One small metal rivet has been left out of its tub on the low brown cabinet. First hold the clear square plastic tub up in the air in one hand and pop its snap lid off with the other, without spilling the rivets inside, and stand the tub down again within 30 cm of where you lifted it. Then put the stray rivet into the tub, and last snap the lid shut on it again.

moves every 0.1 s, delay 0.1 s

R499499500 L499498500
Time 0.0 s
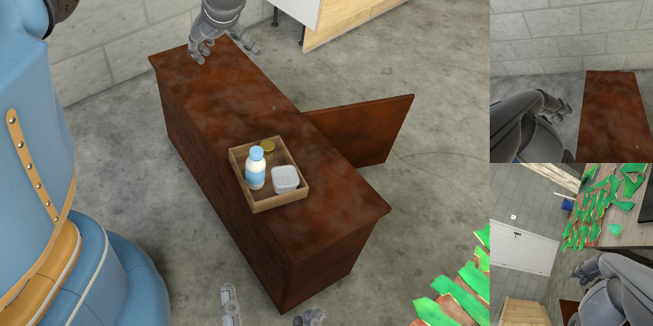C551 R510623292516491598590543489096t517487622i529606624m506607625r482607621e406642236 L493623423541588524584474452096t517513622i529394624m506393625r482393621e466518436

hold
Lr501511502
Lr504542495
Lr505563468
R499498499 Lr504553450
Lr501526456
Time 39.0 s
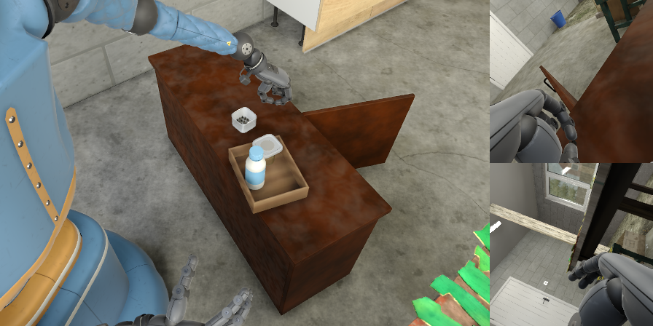C551 R491662316550465579585500447090t516493624i528600625m506600625r483600621e401646245 L524708474500600500400500490000t517466608i525446609m506456565r487458559e442619447

L499497499
hold
hold
hold
L494495496500501500500
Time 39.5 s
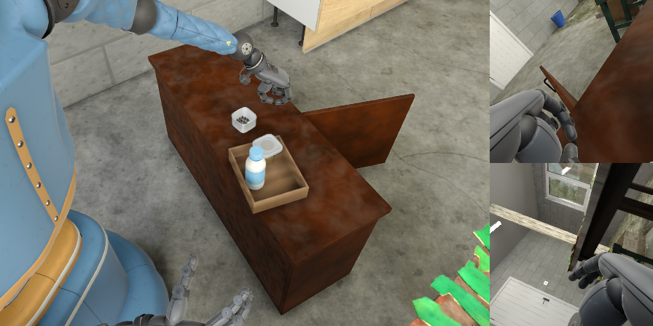C551 R491662316550465579585500447090t516493624i528600625m506600625r483600621e401646245 L524708474500600500400500490000t517466608i525446609m506456565r487458559e442618447

L487491491500502500500e482494508
L479487486500504500500
L474484482500505500500
L470482478500506500500
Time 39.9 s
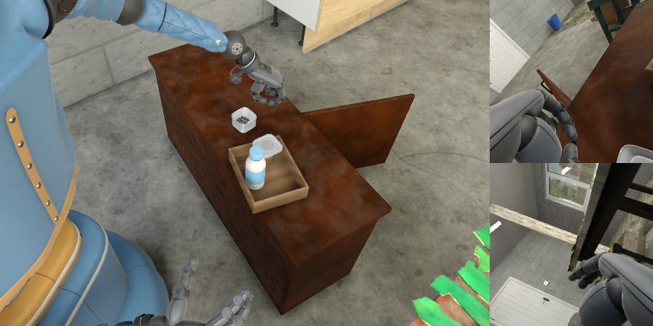C551 R491662316549464579585500447090t516493624i528600625m506600625r483600621e401646245 L516703468499600500400499495000t517466608i525446609m506456565r487458559e430613452

L468482476499507500500e461491504
L469483477499506500500e458504493
L472486481500505500500e462509488
L481496488e477512487
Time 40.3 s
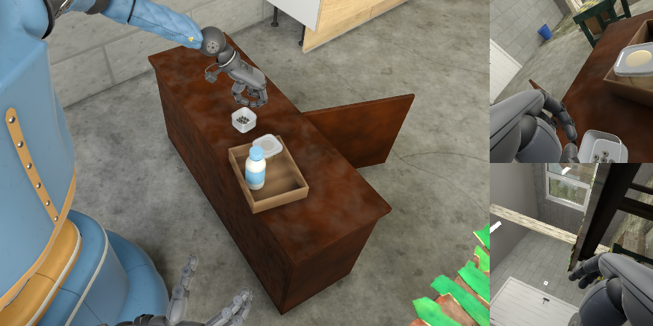C551 R491662316549464579585500447090t516493624i528600625m506600625r483600621e401646245 L503696459500600500400500505000t517466608i525446609m506456565r487458559e413611451

L491506494500502500500e491515487
L497506497e499511492
hold
hold
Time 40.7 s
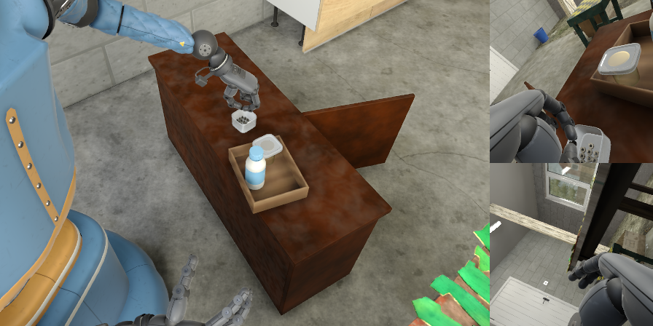C551 R491662316549465579585500447090t516493624i528600625m506600625r483600621e401646245 L501699457500600500400500506000t517466608i525446609m506456565r487458559e410615448

hold
L500505500
L500512499
L500513499
L499510500t502496499i500504498
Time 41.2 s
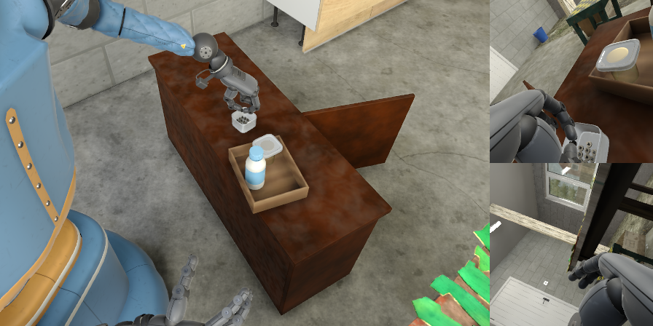C551 R491662316550465579585500447090t516493624i528600625m506600625r483600621e401646245 L501702457499600500400499506000t517466608i525446609m506456565r487458559e412618447

L499505499t501499499i500501499
L499501499t500501500i500499500
Lt499502500i500498500
Lt499503500i500498500
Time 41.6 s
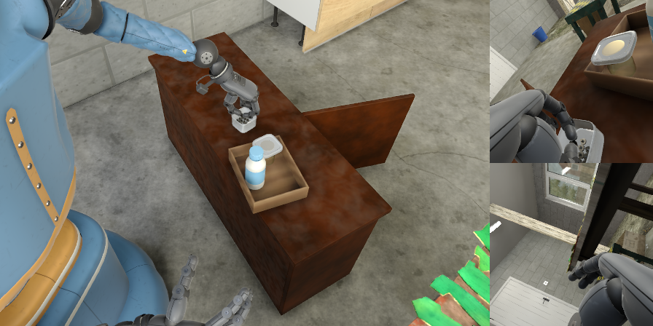C551 R491662316550465579585500447090t516493624i528600625m506600625r483600621e401646245 L501705457499600500400499506000t517466608i525446609m506456565r487458559e412619446

Lt500504500i501493500m500500503r500501503
Lt500501500m500500506r500501505
Li500496500m500500506r500501506
L499496500m500500506r500500505
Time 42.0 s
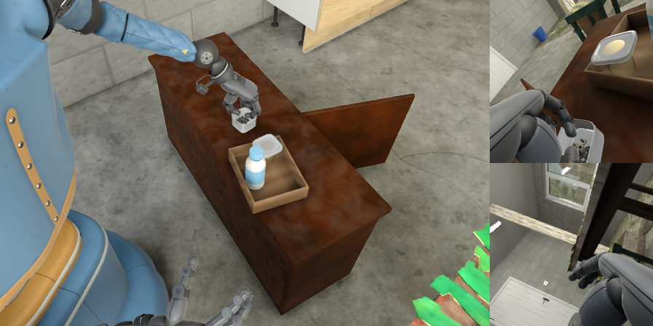C551 R491662316550465579585500447090t516493624i528600625m506600625r483600621e401646245 L501705457499600500400499506005t517469608i525440609m506456569r487459562e412619446

L499488500m500500504r500500503
L499480500m500500503r500500502
L499476499e492495501
L500478499m500500501e492500497
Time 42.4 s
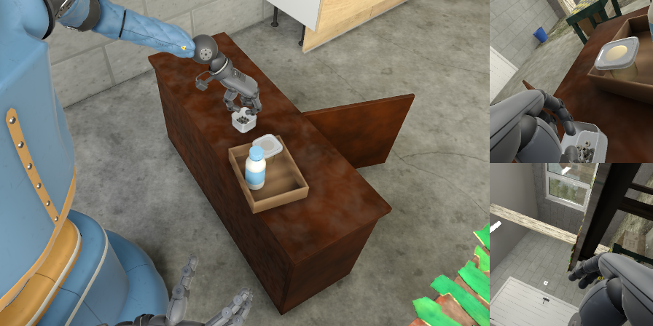C551 R491662316550464579585500447090t516493624i528600625m506600625r483600621e401646245 L501699457500600500400500506004t517468608i525439609m506456574r487460566e409616447

L500486500e497503497
hold
hold
hold
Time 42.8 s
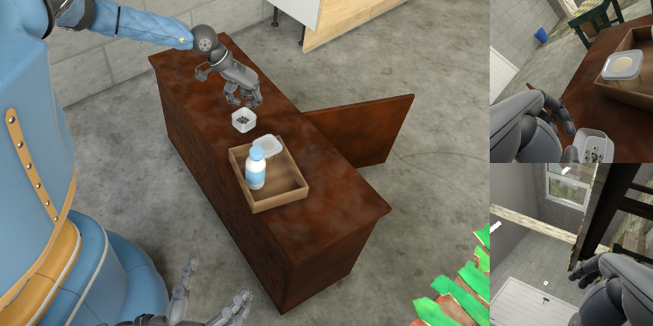C551 R491662316550464579585500447090t516493624i528600625m506600625r483600621e401646245 L501695457499600500400499506004t517468608i525439609m506456575r487460566e408617446

hold
Lt500503504i500495506m500500505
Lt499515512i501481514m500498520
Lt499531515i503465515m500477541
Lt500536510i503464508m500445543
Lt501528503i503473500m500446529
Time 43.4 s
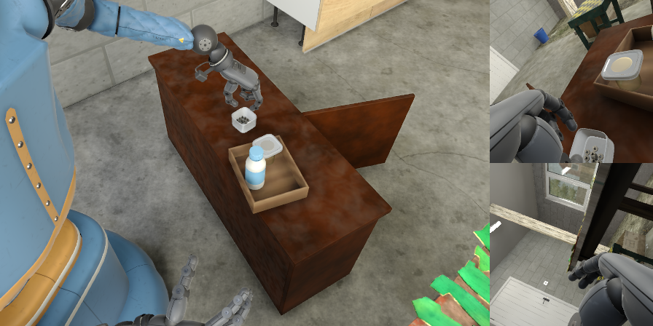C551 R491662316550465579585500447090t516493624i528600625m506600625r483600621e401646245 L501695457499600500400499506043t516489622i527413625m506447607r487460566e408617446

Lt501517499m500459509
Lm500481500
hold
hold
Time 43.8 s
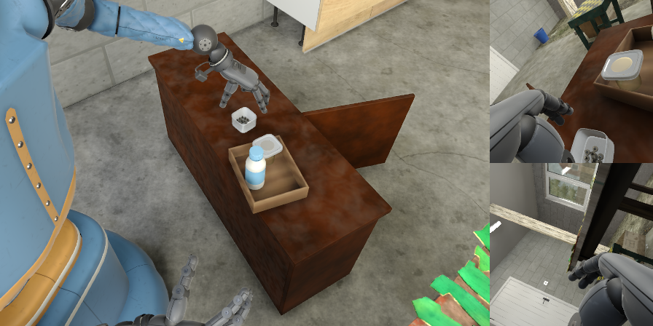C551 R491662316550465579585500447090t516493624i528600625m506600625r483600621e401646245 L501695457499600500400499506096t517512622i529393623m506395625r487460566e408617446

L500491497500501500500t500498501i500503501m500503500
L501483494500504500500t500493502i499508502m500509500
L504484488500509499500t500489501i499511501m500512500
L507489482500514499500t500487501i499512500m500512500
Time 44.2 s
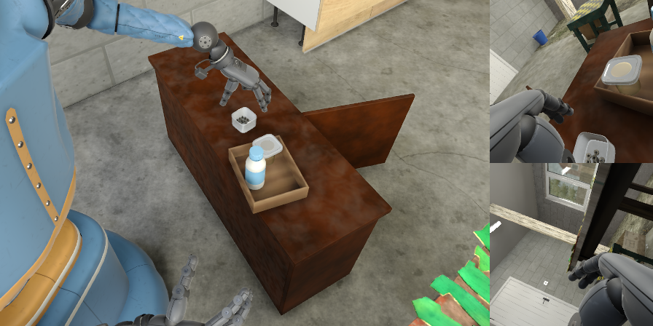C551 R491662316550464579585500447090t516493624i528600625m506600625r483600621e401646245 L502691455500600500401500511093t517509623i529399625m506399625r487460566e408615448

L509491478499516500500t500496501i500501500m500499500
L510491477499517500500t500504499i500499500m500501500
L510491477500517499500t500502498i500502500m500502500
L509491477500517499500t500499499i500504500
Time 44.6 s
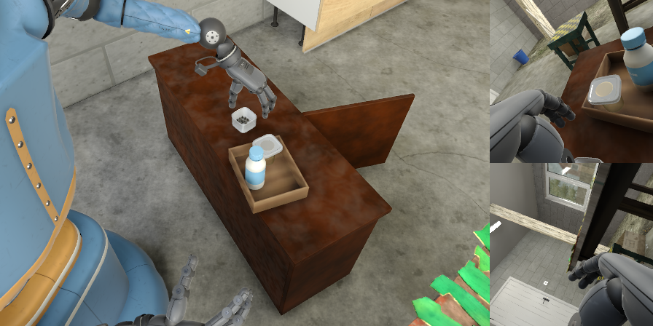C551 R491662316550465579585500447090t516493624i528600625m506600625r483600621e401646245 L506687446500600500406500535083t517504624i528404625m506404625r487460566e413612451

L509491477499517500500i500504500m500503500
L510491477499517500500t500498500i500499500m500501500
L510491477500517499500t500496501i500502500m500502500r500500499
L509491477500518499500t500498500i500501500m500501500r500500501
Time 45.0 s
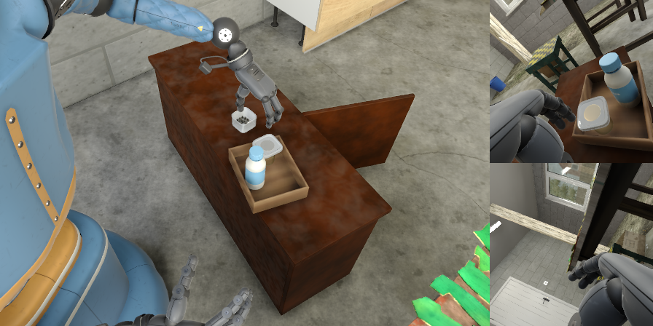C551 R491662316550465579585500447090t516493624i528600625m506600625r483600621e401646245 L510684436501600499419501558076t517501624i528408625m506408625r487460566e421611453

L509491477499518500500t500498500i500501500m500501500r500501500
L510492477499517500500t500494500i500502500m500503500r500500498
L509497479500515499500t500499500i500500499m500499500r500500499
L507503482500513499500i500499500m500499500r500500501
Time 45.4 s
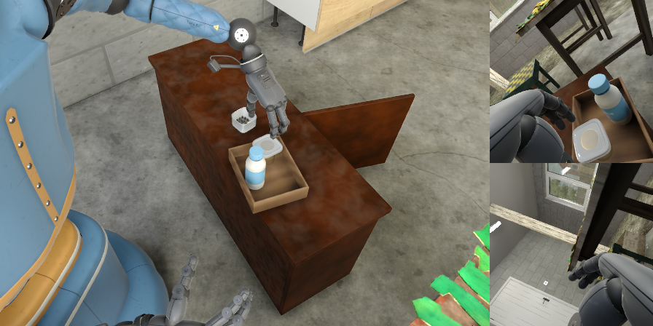C551 R491662316550465579585500447090t516493624i528600625m506600625r483600621e401646245 L515682425501600498437502578070t517496624i528410625m506410625r487460565e430611453

L504511489500508500500i500499500
L501515496r500500501
L499509499
L499501500
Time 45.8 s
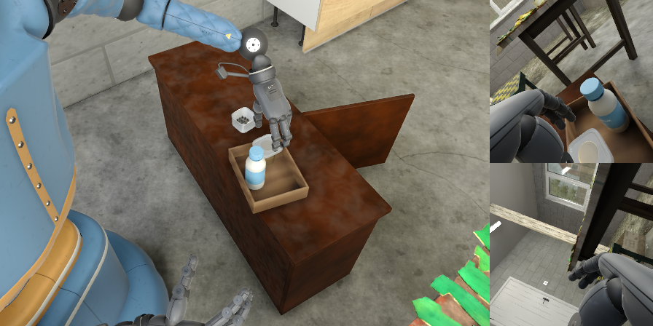C551 R491662316550465579585500447090t516493624i528600625m506600625r483600621e401646245 L517687422501600498445502584072t517497624i528409625m506409625r487460567e434614451

hold
hold
L499506500
L499513500
L499513500
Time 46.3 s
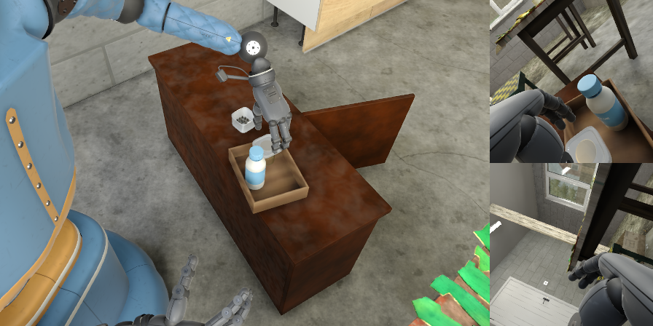C551 R491662316550465579585500447090t516493624i528600625m506600625r483600621e401646245 L517689422501600498445502584072t517497624i528409625m506409625r487460567e435616450

L499509500
L499508500
L499506499
L500502499
